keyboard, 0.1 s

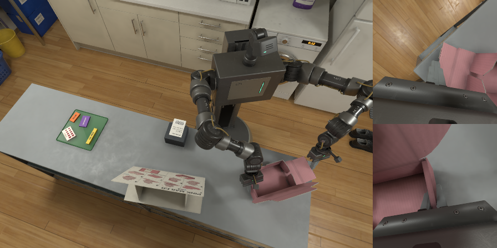R 321 1238 258, 12 90 -42, -96 0 -28, 9. L 674 1217 377, -5 91 -41, -94 -18 -29, 0. Base. Camera 1261, -2 88 47, 100 2 0

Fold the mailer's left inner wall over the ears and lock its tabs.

R> d1 x5 L> a7 r5 s2 k1 j3
